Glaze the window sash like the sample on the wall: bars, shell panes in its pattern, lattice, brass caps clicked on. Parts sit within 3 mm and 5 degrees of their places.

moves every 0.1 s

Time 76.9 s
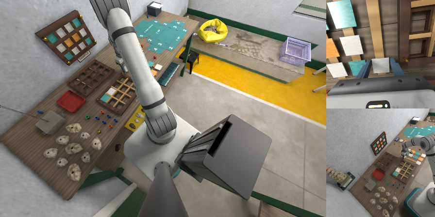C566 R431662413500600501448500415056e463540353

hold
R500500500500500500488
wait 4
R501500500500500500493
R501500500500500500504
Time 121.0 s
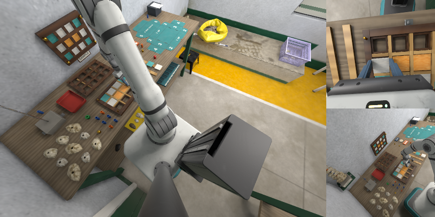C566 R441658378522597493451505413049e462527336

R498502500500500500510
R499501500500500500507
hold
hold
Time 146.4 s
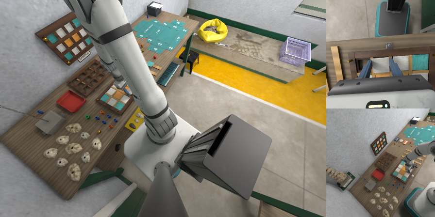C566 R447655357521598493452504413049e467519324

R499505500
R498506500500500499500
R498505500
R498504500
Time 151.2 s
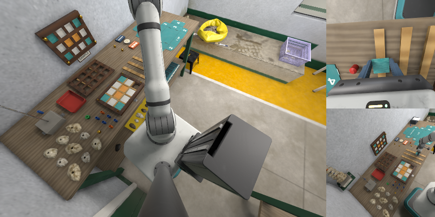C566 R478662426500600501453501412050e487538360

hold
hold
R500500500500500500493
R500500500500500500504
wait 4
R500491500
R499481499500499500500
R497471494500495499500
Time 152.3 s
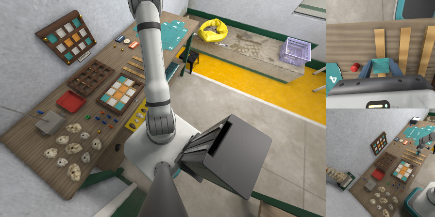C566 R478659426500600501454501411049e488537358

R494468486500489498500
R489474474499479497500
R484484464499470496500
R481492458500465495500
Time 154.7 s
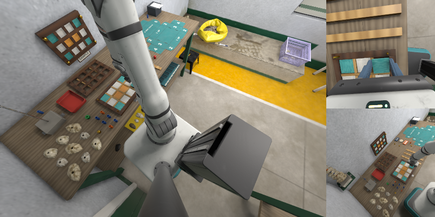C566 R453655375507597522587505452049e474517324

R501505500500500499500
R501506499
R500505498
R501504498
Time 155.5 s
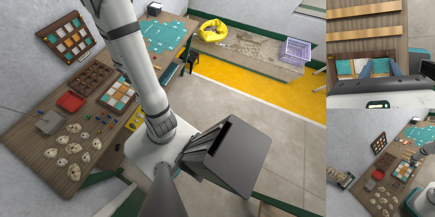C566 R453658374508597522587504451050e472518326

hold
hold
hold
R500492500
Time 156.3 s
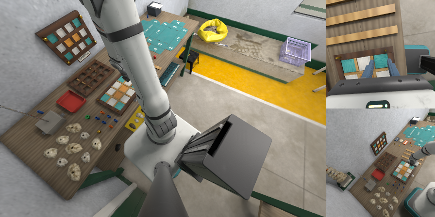C566 R452650373510597520581504442038e475515320

R486488489496532503500
R485493487495535503500
R485493487496536503500
R485493487497536504500
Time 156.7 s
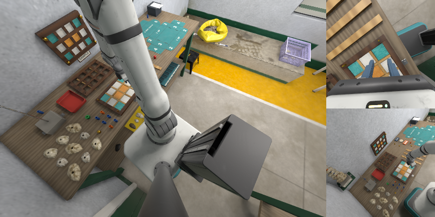C566 R447647369512599511552503414038e474515318

R484493487497536505500
R484493487498536506500
R484493488498536505500
R484492488499536505500
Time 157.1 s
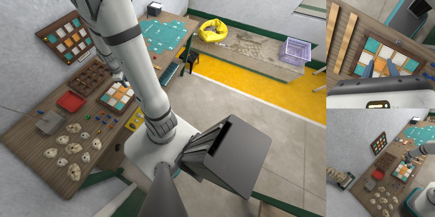C566 R440644363508600501498502400038e474514316

R483492489500535505500
R484494489501531505500
R485497489501524504500
R488500491500515503500
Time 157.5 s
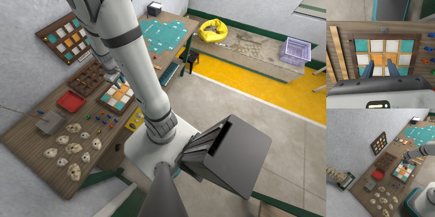C566 R434641359501600500456501410038e475513313

R491501494
R495501497
R498501499500500500500
hold
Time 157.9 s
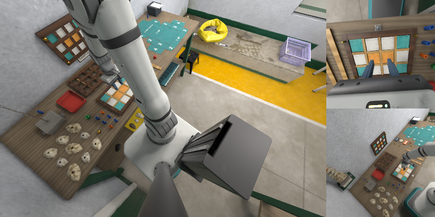C566 R431642357500600500451500413038e474513313

hold
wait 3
R490500505
R478500512
R460500522500501500500
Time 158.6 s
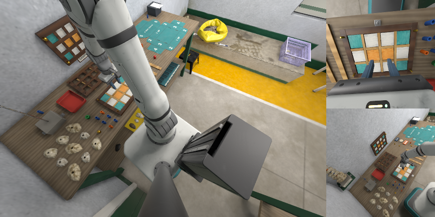C566 R426642360500600500451500413038e471515315

R447500530
R439500534500501500500
R437501535500501500500
R437503535
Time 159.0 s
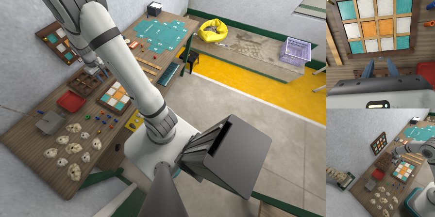C566 R402642373501600500449500414038e457523324

R437505535501502501500
R437506534
R438506534
R443507531500501501500
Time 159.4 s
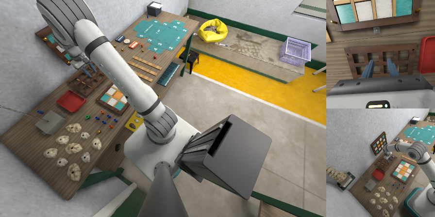C566 R377644387500600500448500415038e442538334

R451508527
R467506519
R482503511
R494501504
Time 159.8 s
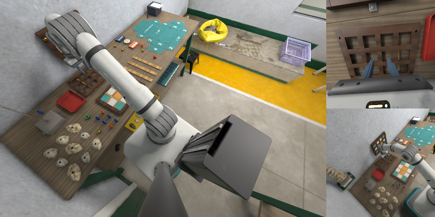C566 R365646394500600500447500415038e432552340

hold
R500500500
hold
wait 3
R500508501
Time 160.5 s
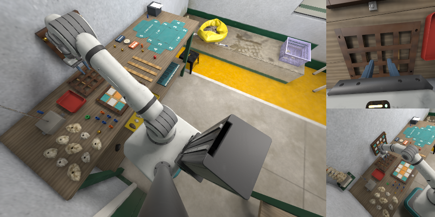C566 R365646394500600500447500415038e432552340

R500517502
R500529503
R500533503
R500528502500501500500
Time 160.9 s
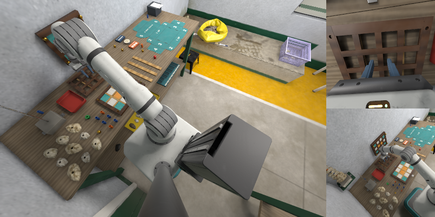C566 R365658395500600500447500415038e430557342

R500517501
R500507500
hold
hold
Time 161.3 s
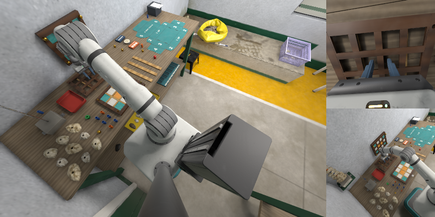C566 R365661395500600500447500415038e429560343

R500499500500500500462
hold
hold
hold
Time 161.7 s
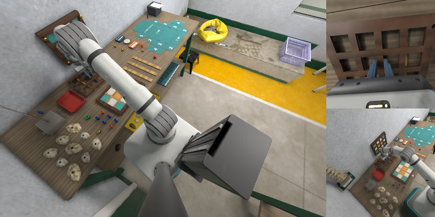C566 R365661395500600500447500415018e429560343

hold
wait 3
R500491500
R502482499
R509471495
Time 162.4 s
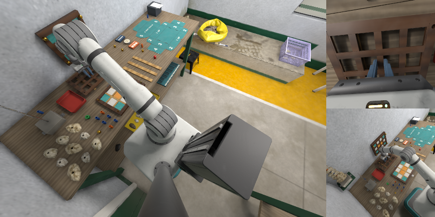C566 R365658395500600500447500415018e430558342

R519467489500499500500
R535472480
R549482472500499499500
R558489467500499499500
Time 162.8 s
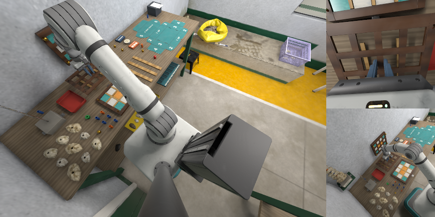C566 R377648388500600500448500415018e439542336

R560491466
R561496465500499500500
R561500465499498500500
R560504465
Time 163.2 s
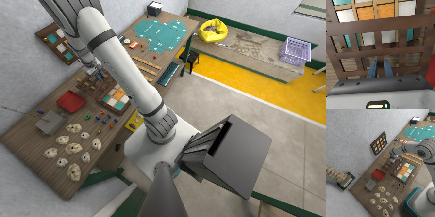C566 R401646374499600501449500414018e454526327

R559506466499499499500
R555509469500499499500
R547511474
R531511483500499499500
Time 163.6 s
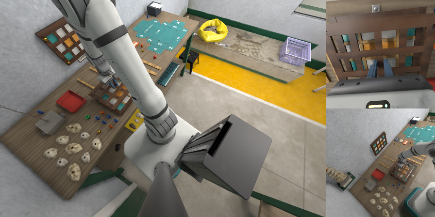C566 R423650362499600500451500413018e464519321

R515510491
R504506497
hold
hold
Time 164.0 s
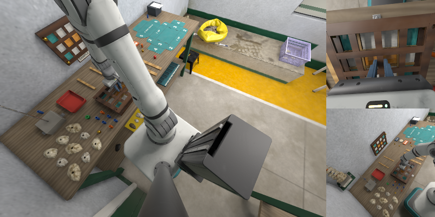C566 R427653359500600500451500413018e465519321

hold
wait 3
R500501500
R500503500
R500506500
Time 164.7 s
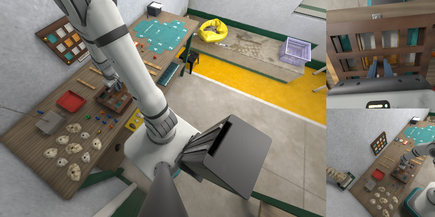C566 R427654359500600500451500413018e464519321

R500508500
R500510500
R501511500
R501509500
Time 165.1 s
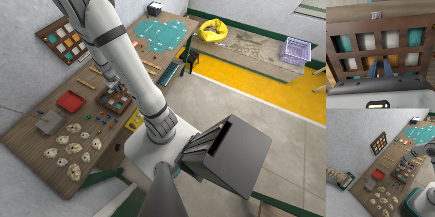C566 R427658359500600500451500413018e462521323

R500507500
hold
hold
hold
R500500500499500500515
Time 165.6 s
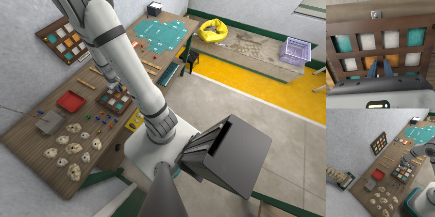C566 R427659359500600500451500413018e461522325

hold
hold
hold
hold
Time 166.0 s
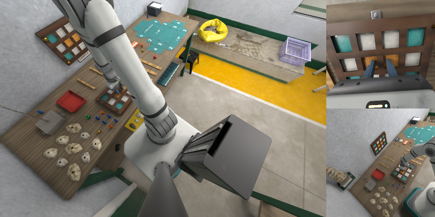C566 R426659359500600499451499413033e461522325

hold
R501498500
R500492499
R499485496500501500496
R494479484501503500500
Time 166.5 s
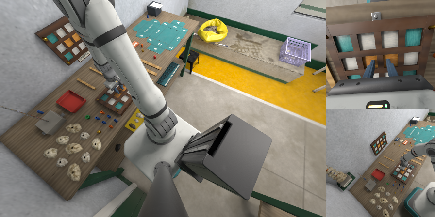C566 R426656359500600499451499413033e463520323

R490477469501506500500
R484481453500510500500
R481488443500512500500
R479493438500513500500
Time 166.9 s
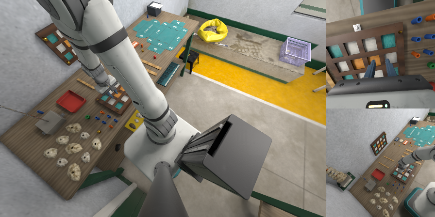C566 R421649343500600500441500420029e465515311

R479494436500513500500
R480496436499514501500
R481499436499515500500
R481502435499515500500
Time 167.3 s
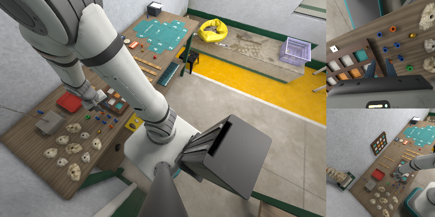C566 R412648317500600501426500432029e464514299

R482504436499515500500
R484505442499513501500
R486505451499511501500
R490504467499507500500
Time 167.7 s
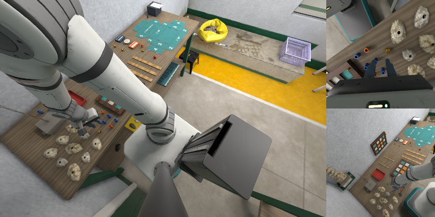C566 R406649294500600501415500447029e460515290

R494504481
hold
hold
hold
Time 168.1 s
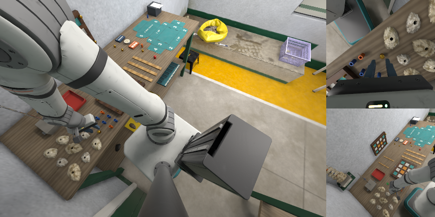C566 R405650289500600500414500449029e458515289

hold
hold
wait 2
R499507499
R498515499
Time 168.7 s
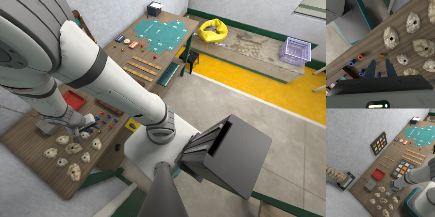C566 R404651289500600500414500449029e457516289

R497525499501500500500
R497528499
R498523499
R499514499
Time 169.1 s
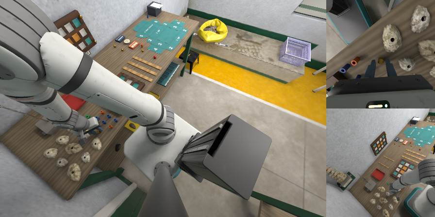C566 R403661289500600501414500449029e448521288

R500506500
hold
R500500500
R500500500500500500472
hold
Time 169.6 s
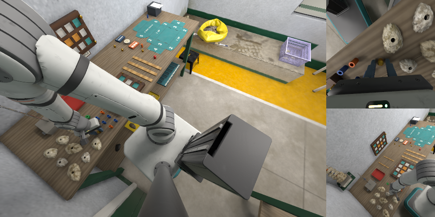C566 R403662289500600501414500449029e446521288

hold
hold
hold
hold
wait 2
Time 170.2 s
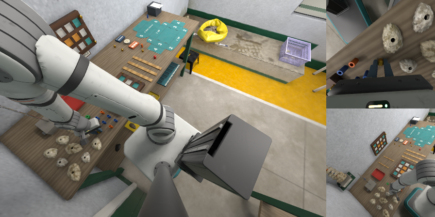C566 R403663289500600501414500449017e446522288

R501491500
R501481500
R503468503
R506462508
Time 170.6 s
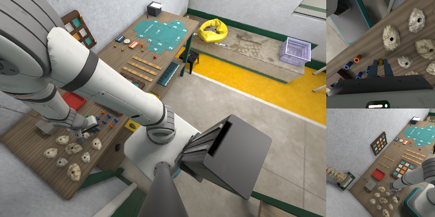C566 R404654290500600501414500449017e452518288

R517466521
R528477535
R537489547
R540497551
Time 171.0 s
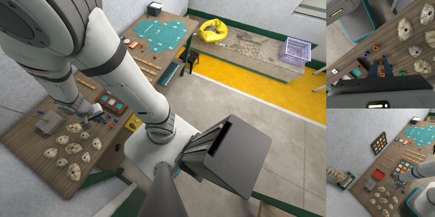C566 R413646301499600500414499449017e467512293

R540504550
R537508546
R526509533
R515509519
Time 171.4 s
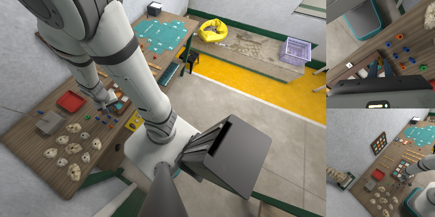C566 R428648320500600500414500449017e473511299

R506506507
R502502503500500500500
hold
R500500500
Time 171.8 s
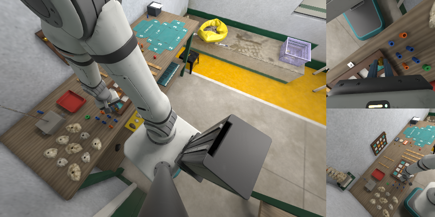C566 R429649321500600500414500449017e472511300

hold
hold
hold
R499500500
R499501500
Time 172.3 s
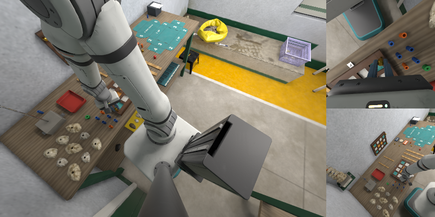C566 R429650321500600500414500449017e472511300

R498503500
R498506500
R498508500
R499509500
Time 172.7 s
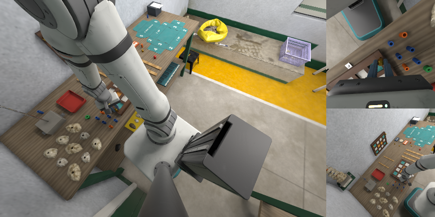C566 R428652321500600500414500449017e470512301

R500507500
R500505500
R500502500
hold
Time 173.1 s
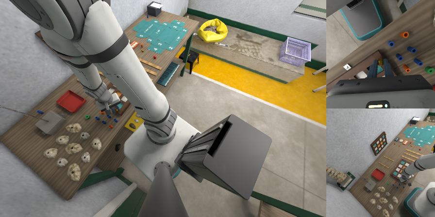C566 R428654321500600500414500449017e467513302

hold
R500502500
R500503500
R500505500
R500504500500500500510
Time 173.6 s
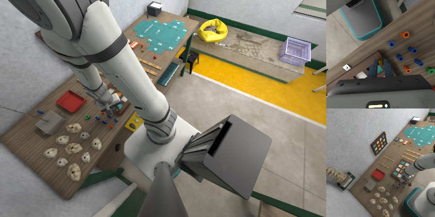C566 R428655321500600500414500449017e466513303

R500503500500500500508
hold
hold
R500499500
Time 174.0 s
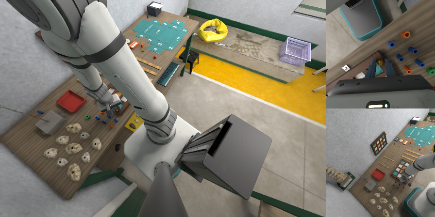C566 R428656321500600500414500449025e465514303

R500495500
R500491500
R501489499
R501490499
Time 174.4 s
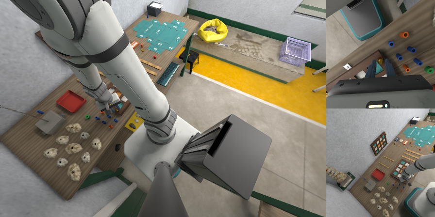C566 R428653321500600500414500449025e468513302

R500493500
hold
hold
R500500500500500500475
